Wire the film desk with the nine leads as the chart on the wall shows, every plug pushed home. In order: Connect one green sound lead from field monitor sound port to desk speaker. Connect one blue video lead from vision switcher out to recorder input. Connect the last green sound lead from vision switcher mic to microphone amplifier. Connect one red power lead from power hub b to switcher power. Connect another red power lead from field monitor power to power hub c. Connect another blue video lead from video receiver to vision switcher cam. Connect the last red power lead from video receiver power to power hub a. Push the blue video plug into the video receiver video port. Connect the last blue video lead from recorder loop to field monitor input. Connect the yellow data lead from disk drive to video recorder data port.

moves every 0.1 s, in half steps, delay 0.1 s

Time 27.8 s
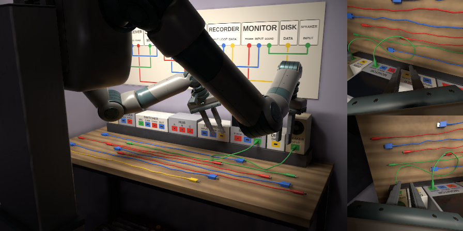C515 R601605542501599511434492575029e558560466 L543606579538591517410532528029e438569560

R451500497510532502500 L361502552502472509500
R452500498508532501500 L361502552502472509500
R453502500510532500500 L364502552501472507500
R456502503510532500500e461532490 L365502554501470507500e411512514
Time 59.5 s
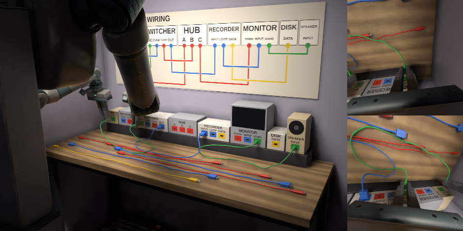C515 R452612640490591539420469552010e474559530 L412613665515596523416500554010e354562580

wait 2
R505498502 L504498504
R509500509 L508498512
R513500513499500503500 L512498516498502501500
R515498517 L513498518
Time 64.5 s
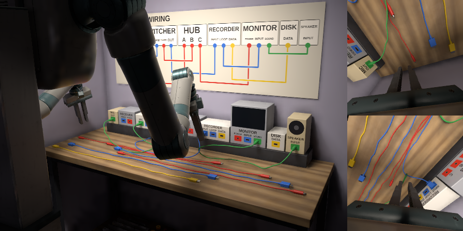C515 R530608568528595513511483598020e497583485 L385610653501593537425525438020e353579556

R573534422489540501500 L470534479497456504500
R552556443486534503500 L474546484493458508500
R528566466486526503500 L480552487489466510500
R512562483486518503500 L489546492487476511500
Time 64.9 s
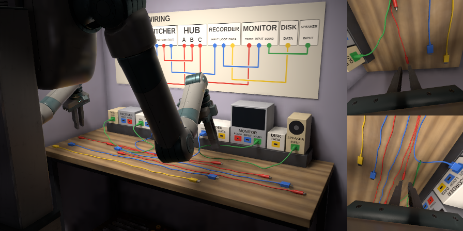C515 R542615555528596501532490594020e500583480 L379616650490594533443522421020e358582552

R504544494492512502500 L496532496490486507500
hold
hold
R498500496500500500500
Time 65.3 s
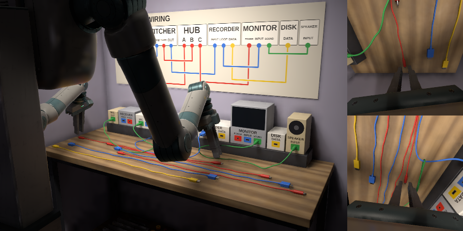C515 R543623555527596494539495592020e498583482 L379622650484595527450516415020e362581554

hold
R499498498
hold
hold
R500498500 L497500499
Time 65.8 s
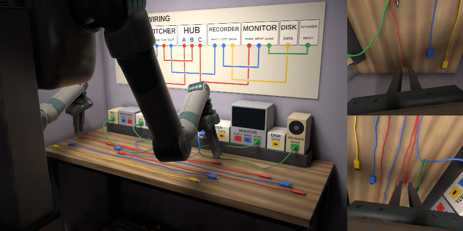C515 R543623554527596494539495592020e498583482 L379622650484595527450516415020e362581554

L496500500
hold
hold
hold
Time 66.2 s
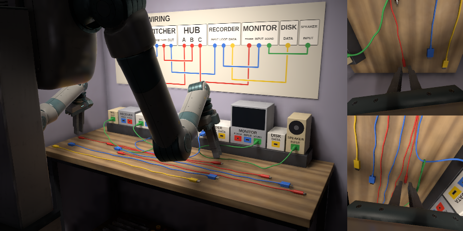C515 R543623555527596494539495592020e498583482 L378622650484595527449516415020e362581554

R499498498
hold
L501498497498500501500
R497504499498500501500 L504500498496500502500
R496512502496500502500 L506506499491500504500
R494522505493500504500 L511512499487500509500
R494528505493500504500 L513520500481498512500
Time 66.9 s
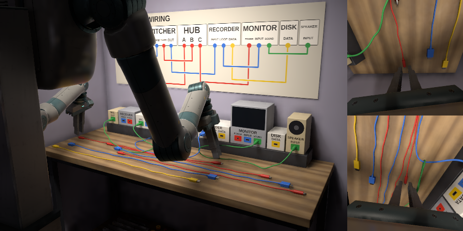C515 R542623555527596493539496592020e498583482 L379623650483595525449513415020e363580555

R495528503 L513526498481498512500
R496526500 L510528497486500507500
R496522497 L504526496491500504500
R498516496500500500500 L500522496
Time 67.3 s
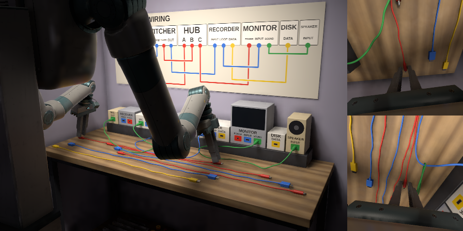C515 R542628556525596489539500592020e498583484 L381627650477596515449501414020e367577561

R498510496 L501512497
hold
hold
L500500500
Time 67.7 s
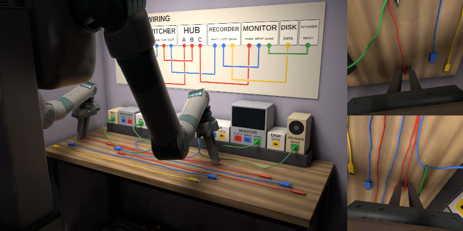C515 R541631556525596489539500592020e497583484 L381630650476596513449499414020e368576561

hold
hold
R500500500500500500480 L500500500502500499480
Re508498503
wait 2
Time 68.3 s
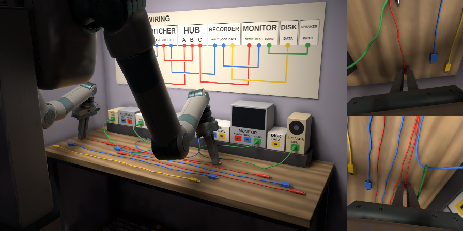C515 R541631556525596489539500592010e497583484 L381630650476596514449500414010e368577561

R499492498504500498500 L501492497502500499500
R499478498507500496500 L501482497507500496500
R497454499514500493500 L504460496514500493500
R495426503524500490500 L506438495522500487500
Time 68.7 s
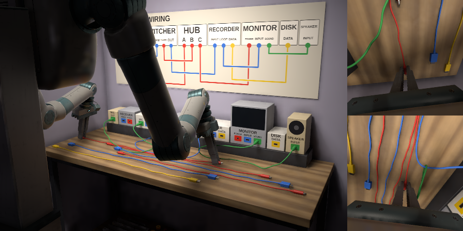C515 R541630556526596491539498592010e497583483 L381630650477596515449501414010e368577560

R492412515528496488500 L525424501526506485500
R491416536526488489500 L552422514526516485500e498506487
R491430558521478492500 L584432525521526488500
R491448576513470496500e524484530 L605444531513536489500
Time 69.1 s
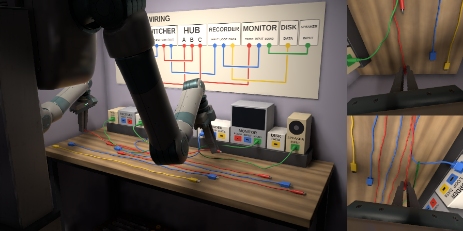C515 R540617558532595505536483592010e496585479 L385618650485595529447517417010e366580555

R486460580510464497500 L614454528507542492500
R480470577506462499500 L615462516504544496500
R471474568504460500500 L610468501503546496500
R465480560501460502500 L602474490502546499500
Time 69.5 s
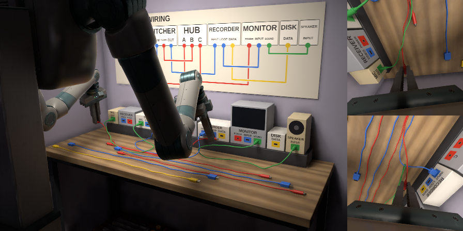C515 R538609572532593517517476596010e500582484 L404610655497593536431525432010e370578559

R459484552498460501500 L595480480500546500500
R456488546498460501500 L590486473498546501500
R452492544496460500500 L585492465497546504500
R452496537496460500500 L581494460496546504500e513490513
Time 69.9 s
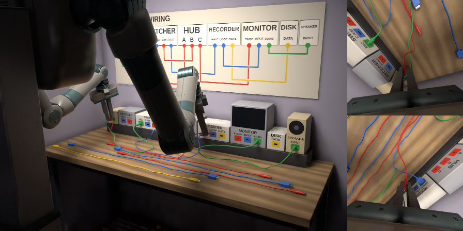C515 R532607582526593524495477597010e502580489 L421607653507593536415524453010e375576561

R450496534493460499500 L578494455496546506500
R448498530493460499500 L574496452497546508500
R446498531493460499500 L574498447497546508500
R446498531493460499500e512484528 L573498448497546508500
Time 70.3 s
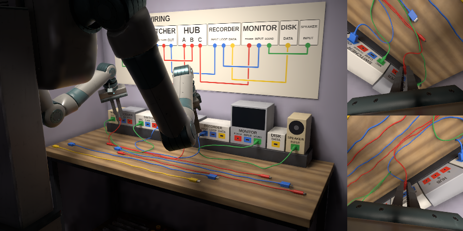C515 R523606588521594526472481594010e503578493 L434606646512594532405520477010e377575562

R448498530494460496500 L574498450497546508500
R448498530494460496500 L574498450499546507500
R447498528494460496500 L574498450500546509500
R445498529494460496500 L574498450500546509500
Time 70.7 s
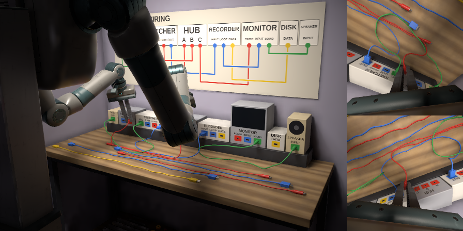C515 R515606594517595526450485585010e504575498 L447606638515595527401515504010e381574563

R446498531494460496500 L574498450502546508500
R449500532496460496500 L573500453501546506500
R457506535496462496500 L569508464503544505500
R472520538497464495500 L564520480503544505500
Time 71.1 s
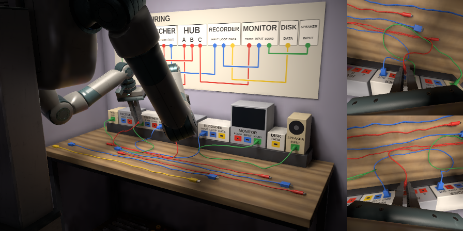C515 R506607599513596526431490572010e504573503 L460606629517596523405510530010e385572564

R487528538498468496500 L554530496502538504500
R502530535499476498500 L538532510501528502500
R507524523500484500500 L522526513500518500500
R506514513
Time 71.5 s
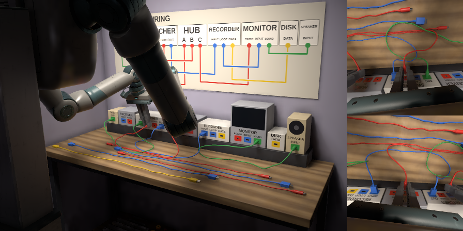C515 R503611606510596526418493557010e504570507 L469611628519596520414506551010e389569566

hold
hold
hold
hold
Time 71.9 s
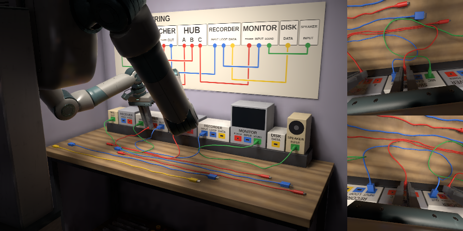C515 R504613608509596527416493554010e505569508 L471613629520596519416507555010e390569567

R503498505498500501500 L504498507
R509498513 L510498515
R512496519 L512498521
R514498520 L513498522
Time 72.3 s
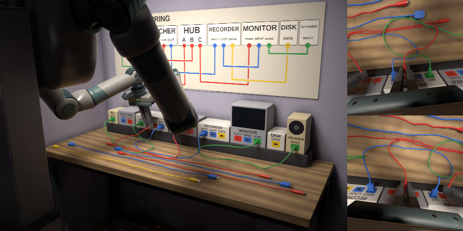C515 R504613609509596526416493554010e505568509 L471613630520596519416507554010e391568568

R512496521 L512496521
R514496520 L512496521
R517498525 L517496525
R518498527 L519498529
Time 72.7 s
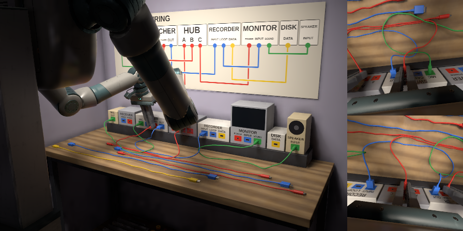C515 R506613611508597525416493554010e505566512 L473613633519596518416507554010e393565570

R518498527 L518498527
R512498519 L512498519
R507498510 L507498510
R502498504 L502498504
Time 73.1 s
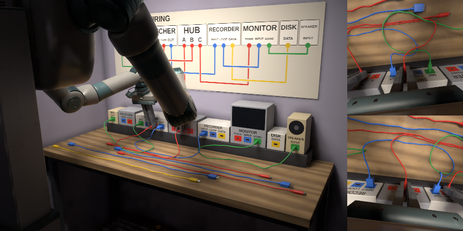C515 R507613613507597523416493554010e505564514 L474613634518597517416506554010e396563572

R501498502 L501498502
hold
hold
hold
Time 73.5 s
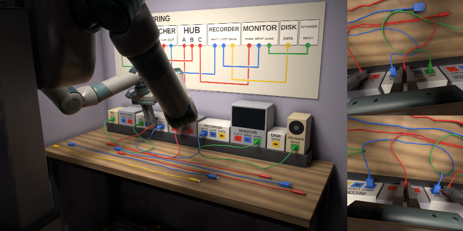C515 R507613613508597525416493554010e505565513 L474613634519596518416507554010e395564571

R504496503502500499510 L502498504503500496510
hold
hold
R496498497
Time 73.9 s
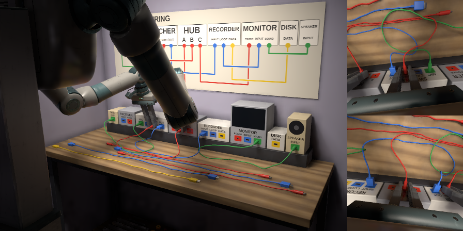C515 R507613613508596525416493554020e506565513 L474613635520596519416507554020e394565571

R495494494 L497492495
R496482491 L496480493
R500470487500502500500 L491470491500498500500
R515460468501510502500 L476462487499488498500
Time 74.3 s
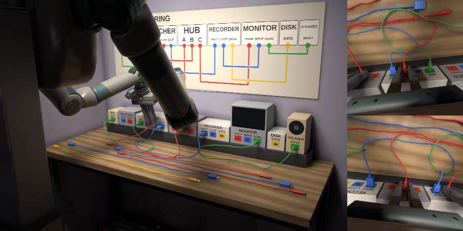C515 R507612613508596525416493554020e506566512 L474612634521596519416507554020e393565570

R534460443502522504500 L461460484498476496500
R554472420504532504500 L449472483498464496500
R568486408504540504500e531530427 L446486482497458495500
R576498402504544504500 L445498485497456495500
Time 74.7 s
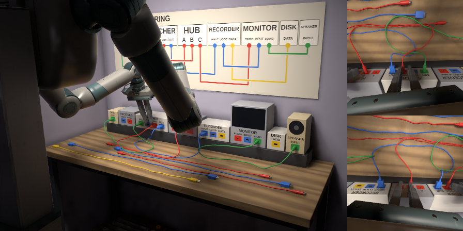C515 R511606605509596526422491562020e508568507 L469606632520596521411509544020e390568568

R581502402504546504500 L445504485497456495500
R581506402506546504500 L445506487497456495500
R581504402506546504500 L443506488499454494500
R581504402506544504500 L442506486499454494500e478526464
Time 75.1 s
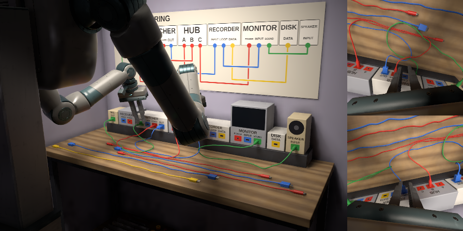C515 R525606589513596526442486580020e513574492 L460607630518595524403513520020e387573562

R581504402505544502500 L443504484501454493500
R581504402505546502500 L444504485501456493500
R581504402505546502500 L444506485501456493500
R581504402507546501500 L445506487501456493500
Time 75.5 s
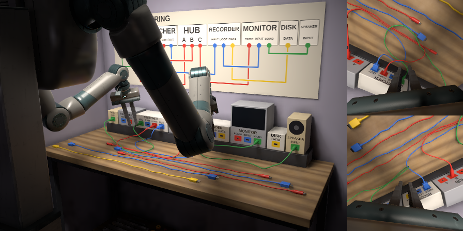C515 R539607572518595526465482592020e514578478 L450608628515595529402518493020e383578555

R580504400506546499500e507510428 L445506487501454493500
R580504400506546499500 L442504486502454495500
R581502402506546499500 L442504486504454494500
R579502403506544499500 L444504485504456494500
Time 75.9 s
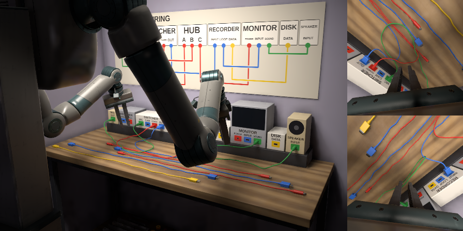C515 R553608555524594524491478597020e515580465 L441609626511594532408522468020e381582548

R579504403505544497500 L444506485504456494500
R580504400505546497500 L444508485504456496500
R578504401505546497500 L445510487504454498500
R575512407504546498500 L447518488500454500500e505508471
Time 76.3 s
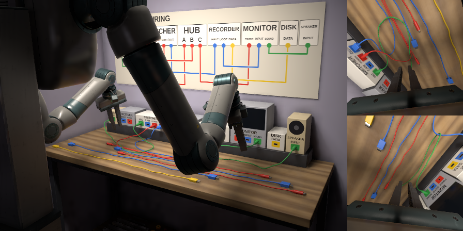C515 R566609538530593520516474595020e514582454 L431610624506593537420526445020e380585540

R567524415499544498500 L450528489497454504500e510504479
R550544435490540503500 L457542490493458508500
R533558454482536504500e504498522 L469552491487464511500
R517558476481526507500 L481550494487472511500
